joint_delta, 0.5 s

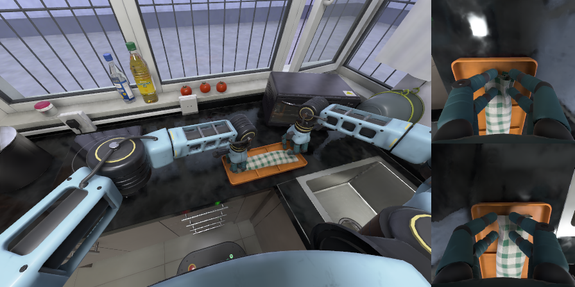R joints 75 81 -88 100 -100 79 20, 433 -448 37, 1 -8 -100, -100 -3 -1, 18, tips 19 -17 131, 19 17 131, -19 17 131, -19 -17 131. L joints 82 -19 -99 60 -98 79 82, 421 -175 34, 8 -2 -100, 100 3 8, 17, tips 19 17 131, 19 -17 131, -19 -17 131, -19 17 131. Torso joints 675. Base. Head -14 50. Camera 128 -22 551, 62 -15 -77, -24 -97 0

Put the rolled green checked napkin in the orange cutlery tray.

R606525507521551604482563t500469500i500532500m500531500r500469500 L578556567594549578524563t500531500i500468500m500469500r500532500 B500500500 E499500
